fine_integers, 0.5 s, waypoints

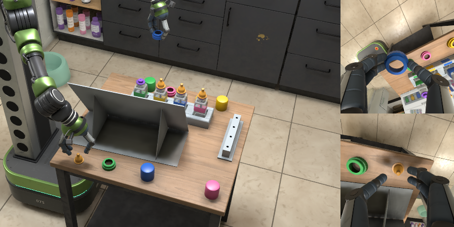R 396 -479 65, 0 0 -100, -96 -27 0, 42, tips 0 -30 145, 12 29 147, -12 29 147. L 504 139 202, 0 0 -100, 81 -59 0, 41, tips 0 29 145, 12 -29 146, -12 -30 146. Base. Camera 979 -1496 1299, -18 72 -68, 96 28 4
39630,-47933,6466,25011,-19005,-17,4170,0,-3017,14509,1151,2857,14656,-1151,2868,14652,50403,13902,20166,28031,14171,68,4113,0,2896,14460,1152,-2857,14636,-1151,-2998,14640,0,0,0

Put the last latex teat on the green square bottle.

39362,-47284,1871,25010,-19005,-17,4170,0,-3029,14507,1152,2873,14655,-1152,2842,14650,50393,13908,20171,28028,14169,64,2622,0,696,13860,1151,-757,13936,-1151,-897,14044,12,-17,5
